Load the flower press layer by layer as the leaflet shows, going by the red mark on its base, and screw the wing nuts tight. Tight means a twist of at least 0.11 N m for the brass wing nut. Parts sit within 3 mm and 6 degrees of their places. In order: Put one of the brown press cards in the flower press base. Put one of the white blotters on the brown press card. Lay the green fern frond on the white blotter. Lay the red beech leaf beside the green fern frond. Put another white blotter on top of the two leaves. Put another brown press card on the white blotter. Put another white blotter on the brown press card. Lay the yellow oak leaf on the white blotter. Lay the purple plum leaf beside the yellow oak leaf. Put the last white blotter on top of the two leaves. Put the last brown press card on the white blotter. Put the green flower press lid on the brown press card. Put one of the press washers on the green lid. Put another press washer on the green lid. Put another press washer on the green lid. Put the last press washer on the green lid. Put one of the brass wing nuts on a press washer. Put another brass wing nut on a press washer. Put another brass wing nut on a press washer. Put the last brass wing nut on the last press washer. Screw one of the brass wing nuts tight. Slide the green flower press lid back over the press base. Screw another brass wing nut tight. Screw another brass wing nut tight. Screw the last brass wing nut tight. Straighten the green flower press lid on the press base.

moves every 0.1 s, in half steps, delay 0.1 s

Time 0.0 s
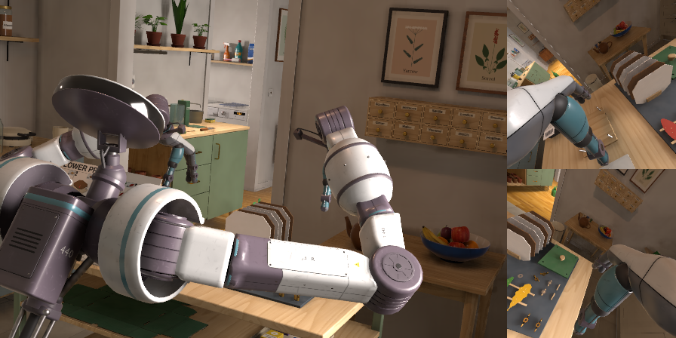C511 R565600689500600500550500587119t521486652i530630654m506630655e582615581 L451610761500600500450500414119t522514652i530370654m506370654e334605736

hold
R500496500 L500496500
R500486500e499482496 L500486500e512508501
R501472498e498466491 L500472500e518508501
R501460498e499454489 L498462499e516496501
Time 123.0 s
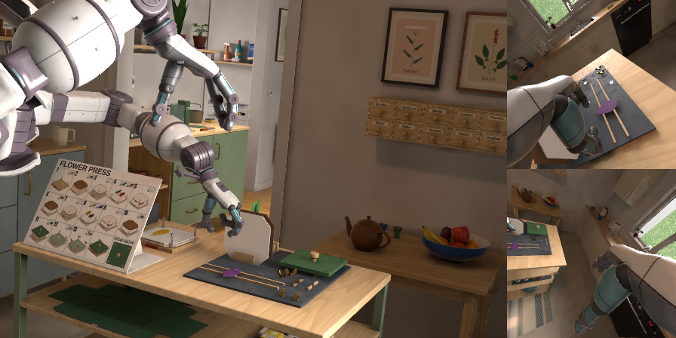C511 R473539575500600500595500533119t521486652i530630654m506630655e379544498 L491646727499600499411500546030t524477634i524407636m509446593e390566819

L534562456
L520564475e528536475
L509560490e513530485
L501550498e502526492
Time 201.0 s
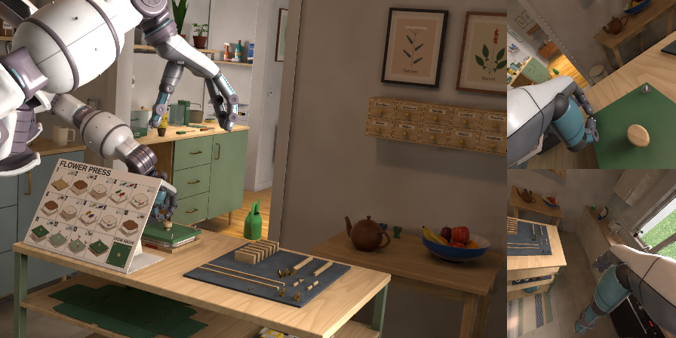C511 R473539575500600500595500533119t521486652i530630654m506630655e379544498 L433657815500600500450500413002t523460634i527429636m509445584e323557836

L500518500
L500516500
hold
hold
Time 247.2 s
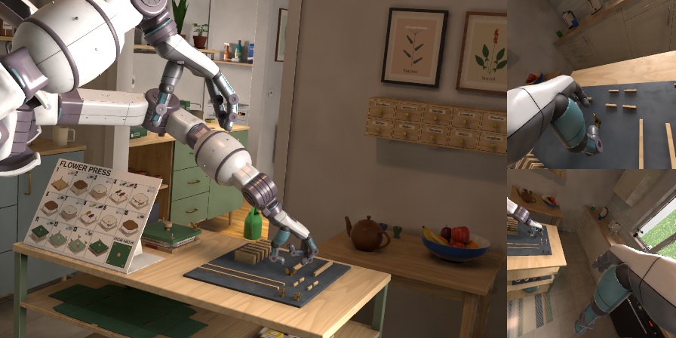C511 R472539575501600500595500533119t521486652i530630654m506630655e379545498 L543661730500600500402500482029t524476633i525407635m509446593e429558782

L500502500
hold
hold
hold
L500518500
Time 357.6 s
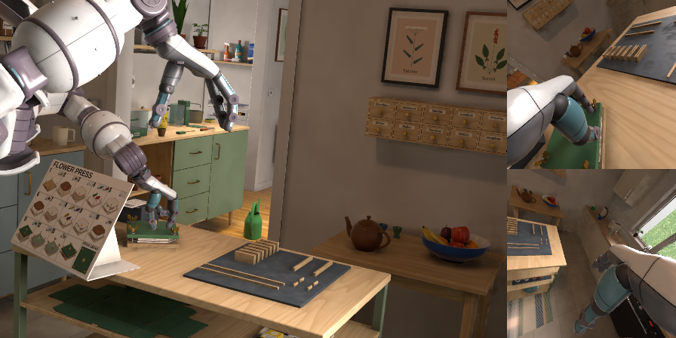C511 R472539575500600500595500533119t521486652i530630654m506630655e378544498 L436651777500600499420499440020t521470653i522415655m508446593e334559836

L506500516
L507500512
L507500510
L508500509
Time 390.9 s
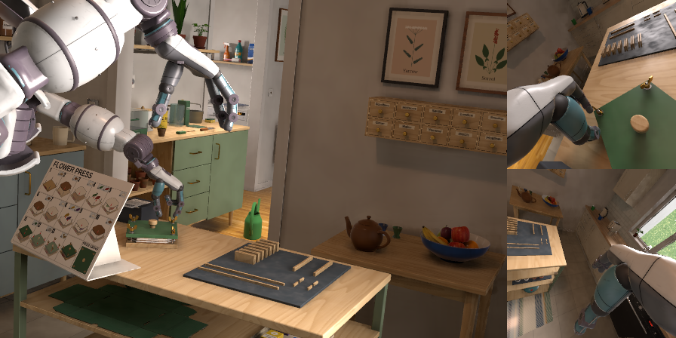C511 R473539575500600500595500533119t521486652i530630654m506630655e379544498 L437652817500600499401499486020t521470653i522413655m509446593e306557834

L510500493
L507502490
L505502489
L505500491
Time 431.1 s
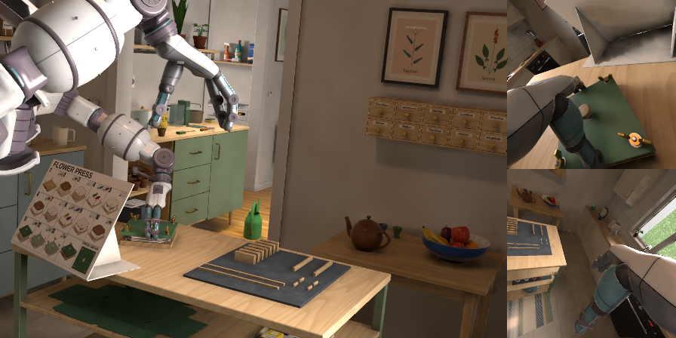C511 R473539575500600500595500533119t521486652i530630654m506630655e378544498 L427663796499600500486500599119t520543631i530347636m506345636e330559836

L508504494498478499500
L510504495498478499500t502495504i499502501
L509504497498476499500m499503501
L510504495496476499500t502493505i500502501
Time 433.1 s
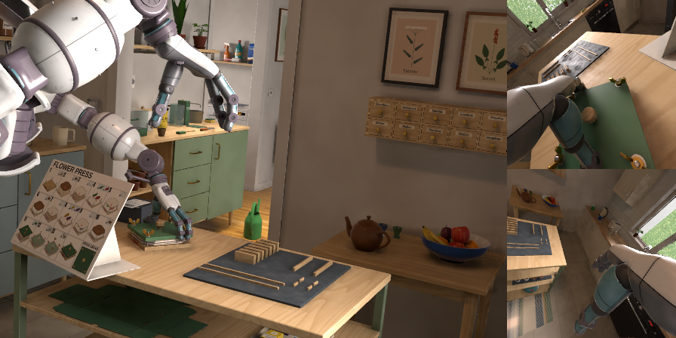C511 R472539575501600500595500533119t521486652i530630654m506630655e379544498 L438663792498600501421498561119t515543631i530352639m508344636e324557836

L508508494495474494500t506497503i499496499m498502501
L507508496495474494500
L505508497497482495500
Lt506494505i500501500m498503501
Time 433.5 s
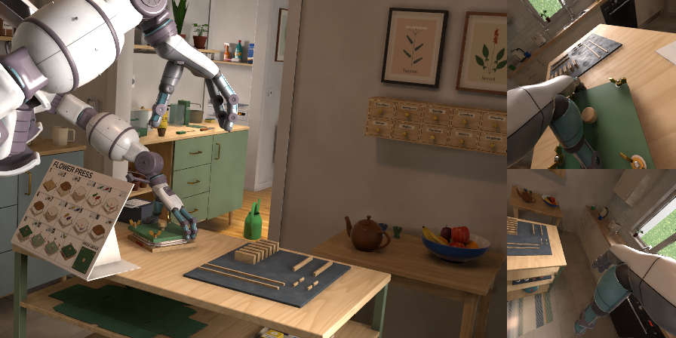C511 R472539575500600500595500533119t521486652i530630654m506630655e379544498 L440663791498600500413498549119t515544630i529348638m507344636e324557836

Li500502500
Lt506493505m499504501
Lt506492506i500502500
Lt506491507i500502501
hold
Lt506490508m498504502
Li500502501
Lt506493506i500499499m499502500
Lt506498502i500493495m499498497
Lt506501500i501489492m499496495
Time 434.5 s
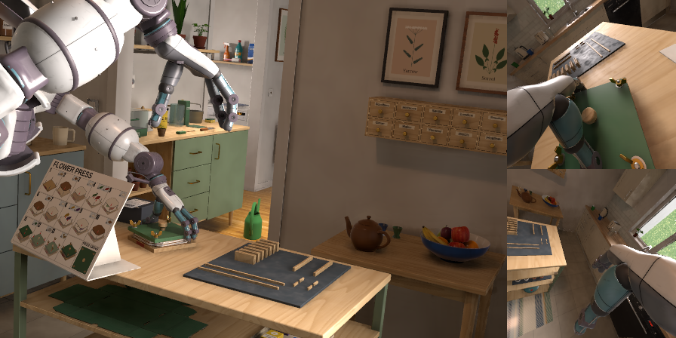C511 R472539575501600500595500533119t521486652i530630654m506630655e379544498 L440663791498600501412498548119t515544630i529350637m507344635e324557836

Lm498496496
Lt507500500m499496497
Lt507500501m500499499
L499500498497498497500t508500501
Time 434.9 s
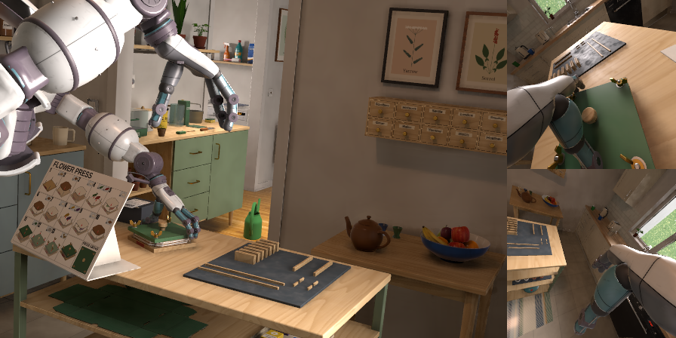C511 R472539575501600500595500533119t521486652i530630654m506630655e379544498 L440663791498600500412498547119t518545629i530341631m506339631e324557836

L499494498497502497500t508500501
L500494500497508495500
L500494500499512498500t503499501
L500490500498516499500
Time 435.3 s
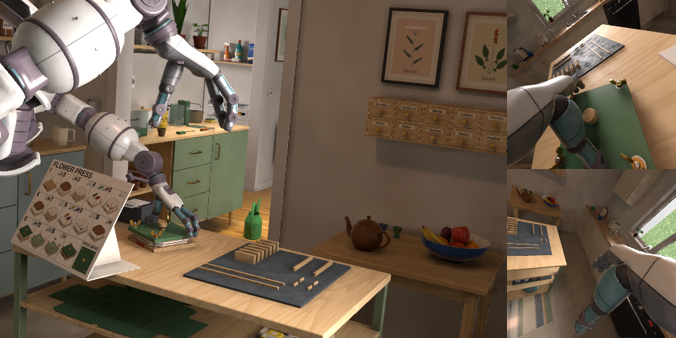C511 R473539575501600500595500533119t521486652i530630654m506630655e379544498 L440662791499600500414500551119t525545630i530340631m506340631e323557836

L500482500498516499500t498499500
L500468500500510500500t496500500
L500452500500504500500
L500446500
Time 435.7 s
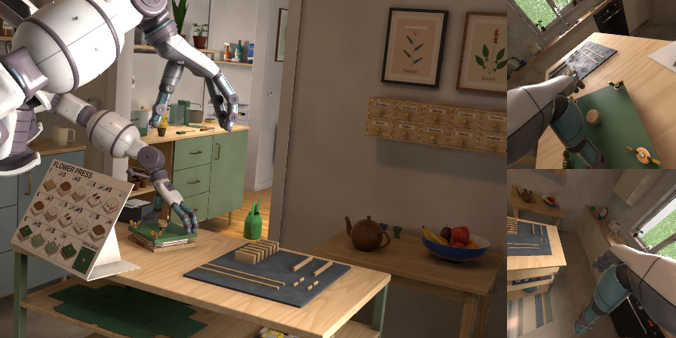C511 R473539575501600500595500533119t521486652i530630654m506630655e379544498 L440654791500600499419500559119t522545630i530340631m506340631e321556836

L500450500e484488499
L500470500e492488500
hold
L500502500
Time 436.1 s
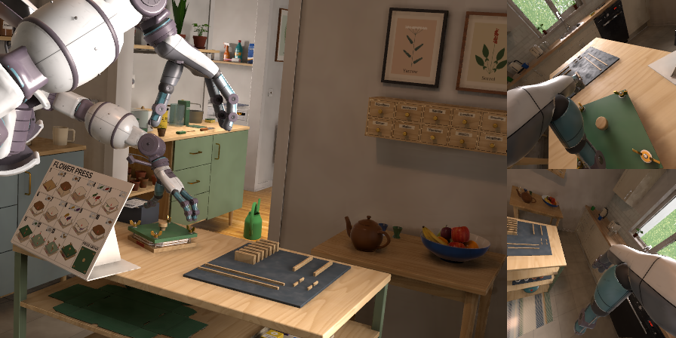C511 R472539575501600500595500533119t521486652i530630654m506630655e378544498 L440647791500600499419500559119t522545630i530340631m506340631e319554836

hold
L499498498t500498501i500502502m500502502
L490492478492500506500t500494504i500505505m500505505
L479482458484502512500t500492508i500508508m500508508
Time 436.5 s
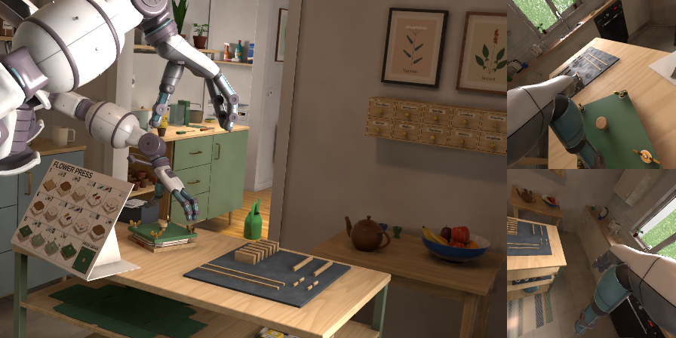C511 R473539575500600500595500533119t521486652i530630654m506630655e379544498 L440647790499600498419500559119t522544631i530341631m506341632e319554836

L475478449481504515500t500489510i500510510m500510510
L475480449480504517500t500488509i500511510m500511510
L475484451481502515500t500489507i500512509m500512509
L475488451481502515500t500492505i500512508m500512508
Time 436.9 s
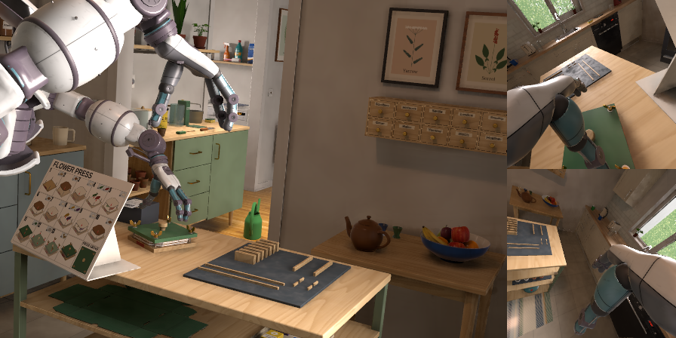C511 R473539575500600500595500533119t521486652i530630654m506630655e379544498 L433642777487598483421500561119t522530642i530355644m506354645e320554836

L475492451483502514500i500512507m500512508
L477496451483502514500t500497502i500512507m500511507
L476500453484502512500t500498501i500511506m500511505
L476502453486502513500t500496502i500512504m500511502e512496501
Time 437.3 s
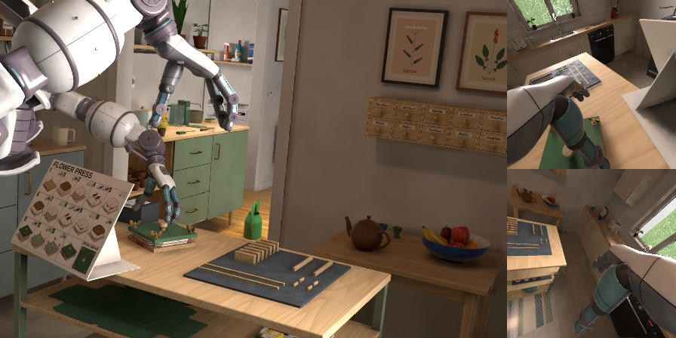C511 R473539575501600500595500533119t521486652i530630654m506630655e379544498 L427641766477593472422500563119t522524646i530368653m506368654e321555836

L476502453486502513500t500494504i500512502m500512501
L477502451484502512500t500491505i500509500m500511500
L476502453484502512500t500490505i500508500m499511500
L476504453486502511500t500489504i500509500m499511500
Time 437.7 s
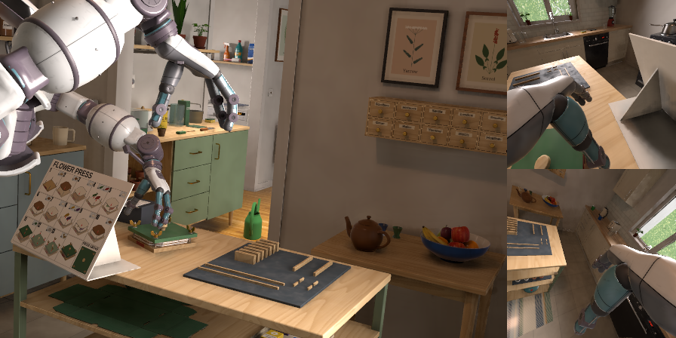C511 R473539575501600500595500533119t521486652i530630654m506630655e379544498 L422641755469587463423500564113t521515651i530382655m506382654e324555836

L474504453486502511500t500488502i500510500m500511500
L474504453484502512500t500489501i500511500m500511500
L476504453484500512500t500490500i500511500m500511500
L477504451486502511500t500491500i500511500m500511500
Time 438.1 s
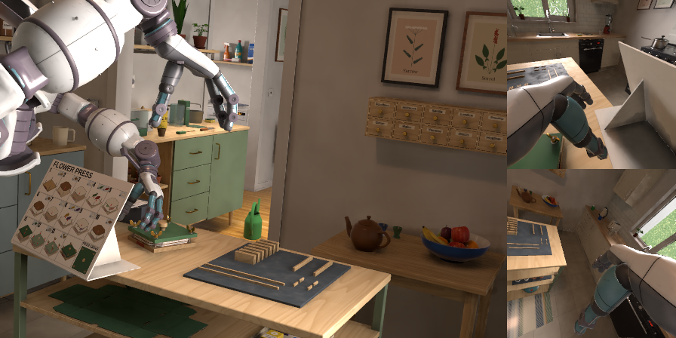C511 R472539575501600500595500533119t521486652i530630654m506630655e379544498 L417641746462581455424500565088t522503654i530393655m506394655e327558836

L477504451486502511500t500490500i500511500m500512500e521504500
L478502456486502511500t500490500i500511500m500505500
L485502473491500508500t500490500i500505500m500505500
Lt500490500i500504500m500503500
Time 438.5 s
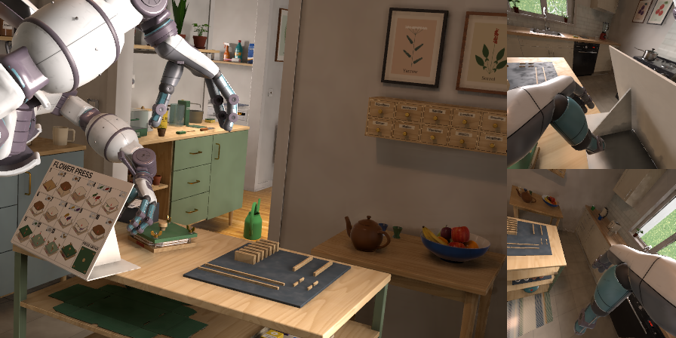C511 R473539575500600500595500533119t521486652i530630654m506630655e379544498 L412641736455573448425501566064t522491654i530407655m506406655e330559836

Lt500489500
Lt500489500
Lt500498500i500502500m500502500
Lt500492499i500507499m500504499
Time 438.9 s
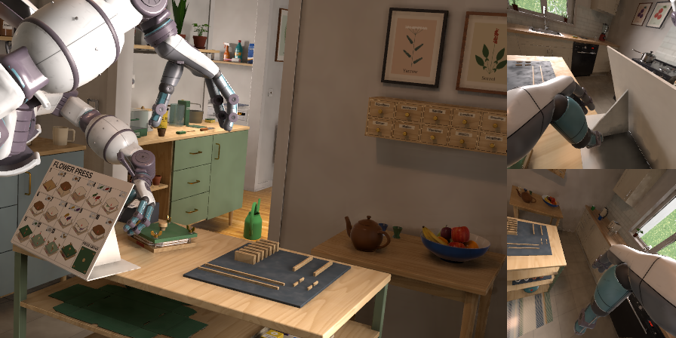C511 R472539575501600500595500533119t521486652i530630654m506630655e379544498 L412641735455572448424500565049t522478654i530410655m506409654e330559836

Lt500498500i500499500m500501500
Lt500496500i500500499
Li500496500m500498500
hold
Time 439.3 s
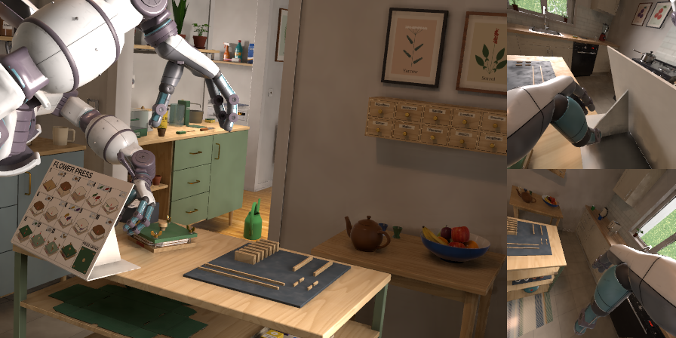C511 R473539575500600500595500533119t521486652i530630654m506630655e379544498 L412641735455573448424500565045t522475654i530410654m506410654e330559836

L498502499t500498500i500500501m500502500
L494510492t500495499i500505500m500504500
L487518486t500494499i500505500
L486522483t499495500i500505500m500505500
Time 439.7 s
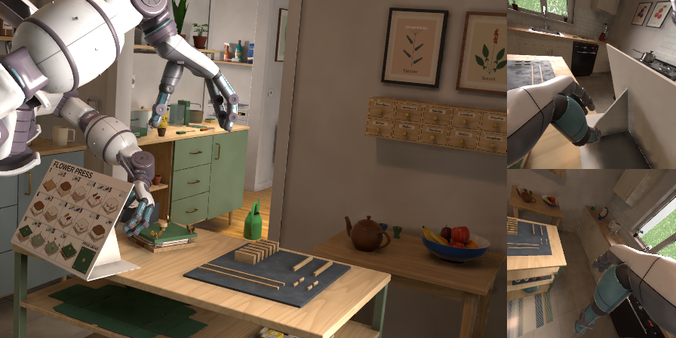C511 R473539575500600500595500533119t521486652i530630654m506630655e379544498 L410644733455573448424500565036t522470653i530414654m506413654e331559836

L486524483i500504500m500504500
L484524483t500497500i500504500m500504500
L484524485t500499500i500501500m500499500
L486524485t501494499i500504499m500502500
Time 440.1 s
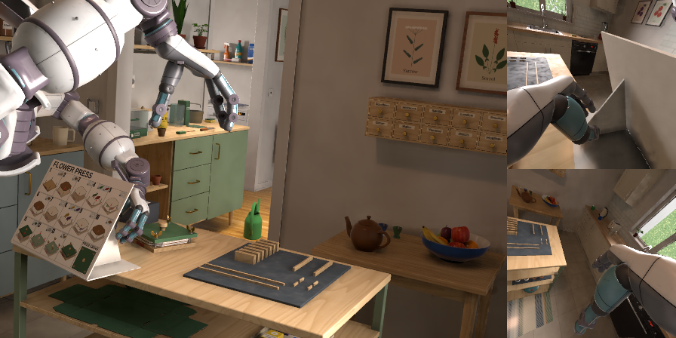C511 R473539575500600500595500533119t521486652i530630654m506630655e379544498 L407649730455572448424500565030t521468653i530417655m506416654e332561836

L486524483t500499500i500501500m500501500
L486522483t500499500m500501500
L486522485t500493498i500505499m500502499e509504498
L490514491t499500500i500500501m500501500e506498500
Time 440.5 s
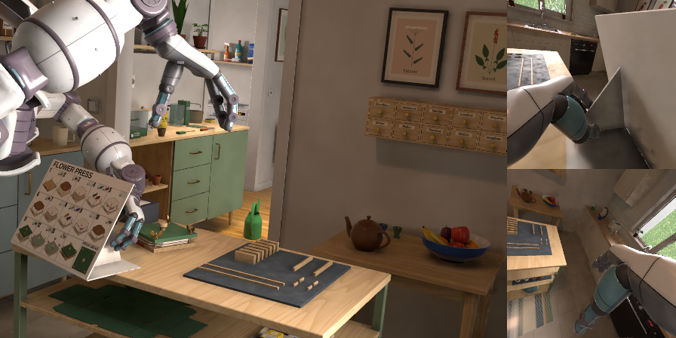C511 R473539575501600500595500533119t521486652i530630654m506630655e379544498 L404654726455572448424500565023t522463652i530421654m506418654e333563836

Lt500498500i500501500
Lt501495499i500503499m500502500
Lt500502501i500499500m500500501
Lt500502501i500501501m500501501
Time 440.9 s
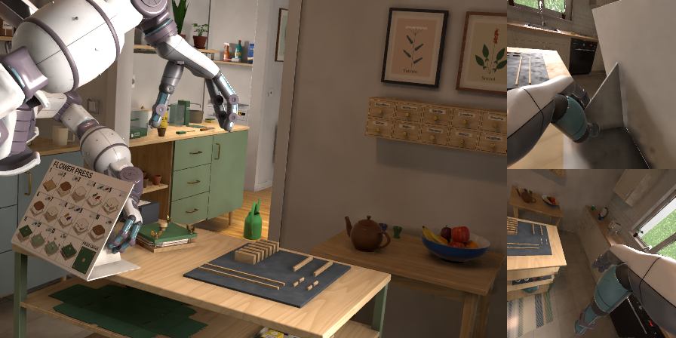C511 R473539575500600500595500533119t521486652i530630654m506630655e379544498 L404654726455573448424500565021t522462652i530422654m506419654e334563836

Lt499500501i500502501m500503500
Lt500496500i500505500m500506500
Lt500495500i500506500m500506500
Lt500496500i500506500m500505500
